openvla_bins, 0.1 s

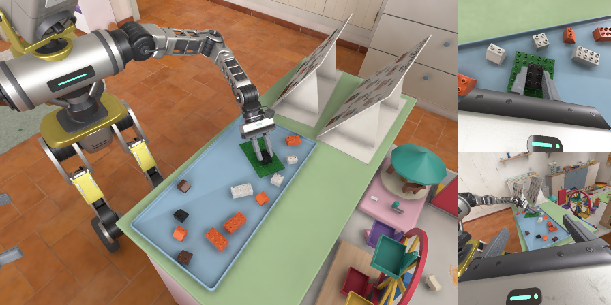R -368 120 466, 81 -32 48, 57 61 -55, 110. L 121 8 955, 29 95 13, -91 31 -26, 30. Base. Camera 774, 0 -65 -76

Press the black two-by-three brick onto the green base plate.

128 128 128 128 128 128 255 128 129 129 128 128 128 0 128 128 128
